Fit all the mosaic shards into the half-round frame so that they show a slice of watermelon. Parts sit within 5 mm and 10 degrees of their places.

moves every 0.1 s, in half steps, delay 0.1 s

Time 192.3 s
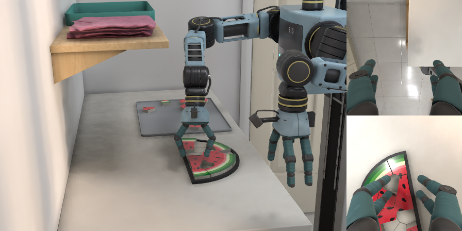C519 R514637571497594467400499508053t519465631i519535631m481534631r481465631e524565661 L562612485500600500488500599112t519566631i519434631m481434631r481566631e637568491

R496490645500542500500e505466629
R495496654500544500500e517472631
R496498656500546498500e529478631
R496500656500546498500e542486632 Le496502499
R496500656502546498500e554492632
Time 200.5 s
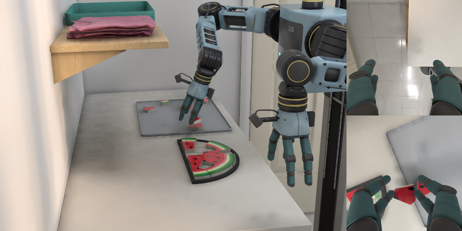C519 R512634639467594510526499596053t519465631i519535631m481529633r481471633e534557706 L562612485500600500488500599112t519566631i519434631m481434631r481566631e637567491

R516500350498502500500e452514348
R513506369498502500500
R512512396
R509522429
R504528458
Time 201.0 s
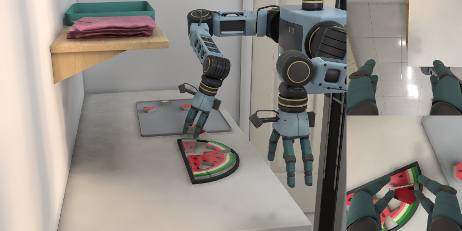C519 R515635609468594511528499596053t519465631i519535631m481529633r481471633e524561676 L562612485500600500488500599112t519566631i519434631m481434631r481566631e637568491

R502528479498500500500
R501520494
R500512500
R500506502
hold
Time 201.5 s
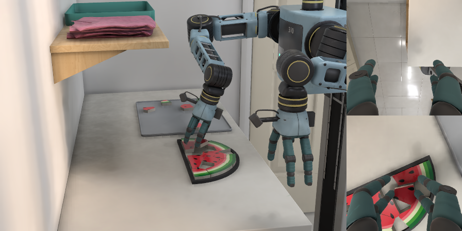C519 R515640604468594510528499596053t519465631i519535631m481529633r481471633e524564670 L562612485500600500488500599112t519566631i519434631m481434631r481566631e637568491

hold
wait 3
R501498504
hold
hold
hold
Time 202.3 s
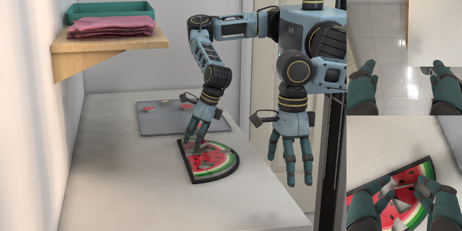C519 R515640604468594510528500596053t519465631i519535631m481529633r481471633e524564670 L562612485500600500488500599112t519566631i519434631m481434631r481566631e637568491

R503504506500502500500
R503506506500504500500
R503506506
R501504504
R501508504
R501514504
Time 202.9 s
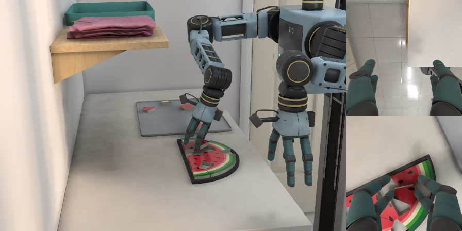C519 R515641604468594511530499595053t519465631i519535631m481529633r481471633e524565670 L562612485500600500488500599112t519566631i519434631m481434631r481566631e637568491

R501516504
R501516506
R502512508
R502506508
R501502506
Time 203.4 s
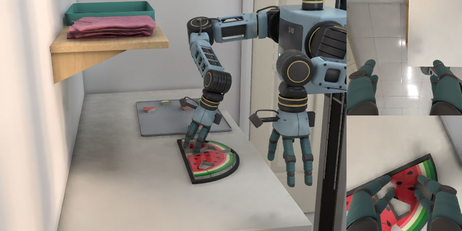C519 R515645605468594511530499595053t519465631i519535631m481529633r481471633e524567671 L562612485500600500488500599112t519566631i519434631m481434631r481566631e637568491

R501500504
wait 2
Rm500492499r500508499
Rm500501500r500501500
Rt500498500i500502500m500502500r500498500
Rt500497500i500503500m500504500r500497500
Rt500501500i500501500
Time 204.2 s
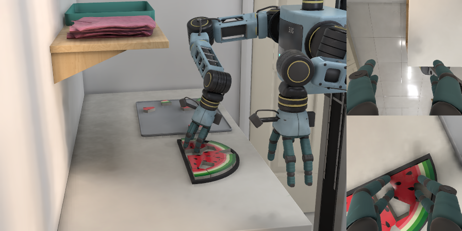C519 R515645606468594511530499595057t519463631i519536631m481532633r481469633e524567671 L562612485500600500488500599112t519566631i519434631m481434631r481566631e637568491

Rt500501500i500499500
Rm500506499r500494499
Rm500504498r500495498
R500492502m500502498r500497498
R500476502
R501470504494500501500m500499499
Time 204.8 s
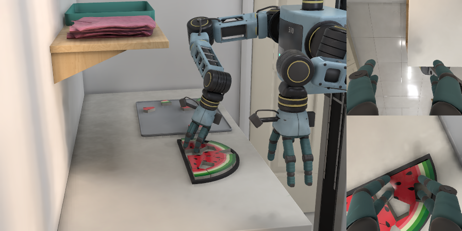C519 R515644606468594511530499595054t519465631i519535631m481536632r481464631e524566671 L562612485500600500488500599112t519566631i519434631m481434631r481566631e637568491

R504474509485500505500
R504482511475500509500r500501500
R503488514469502510500
R502494512473500509500
R503500507481500506500
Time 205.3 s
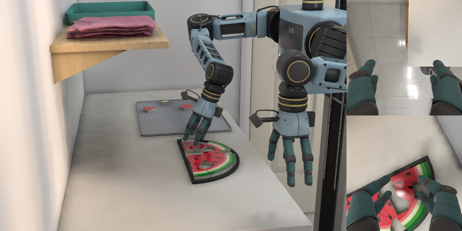C519 R515640607463593496530516594054t519465631i519535631m481535631r481465631e525565681 L562612485500600500488500599112t519566631i519434631m481434631r481566631e637568491

R503508504489500504500
R502518502
R502520502
R502516498
R499508496
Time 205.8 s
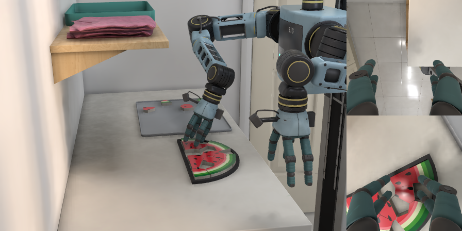C519 R515643607461592492530521593054t519465631i519535631m481535631r481465631e525567683 L562612485500600500488500599112t519566631i519434631m481434631r481566631e637568491

R499502494
hold
hold
R502496502
R503492504
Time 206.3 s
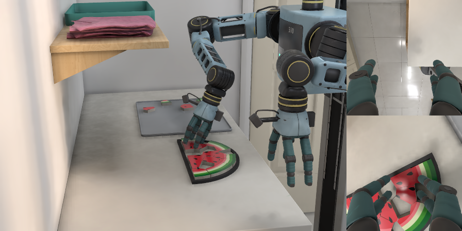C519 R515643606461592492530521593054t519465631i519535631m481535631r481465631e525567682 L562612485500600500488500599112t519566631i519434631m481434631r481566631e637568491

R501486506
R501478506
R501478506
R503484504
hold
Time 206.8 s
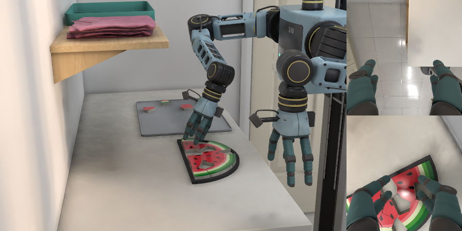C519 R515639607461592491530521593054t519465631i519535631m481535631r481465631e525565683 L562612485500600500488500599112t519566631i519434631m481434631r481566631e637568491

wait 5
R500498502
R498498502
R498500502502500500500
R498502502
R500508500
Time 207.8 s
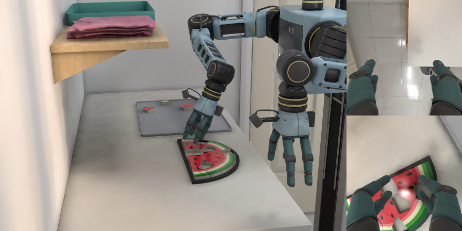C519 R515639607461592492530521593054t519465631i519535631m481535631r481465631e525565683 L562612485500600500488500599112t519566631i519434631m481434631r481566631e637568491

R502516500
R502522500
R502518500
R502510498
R501504496
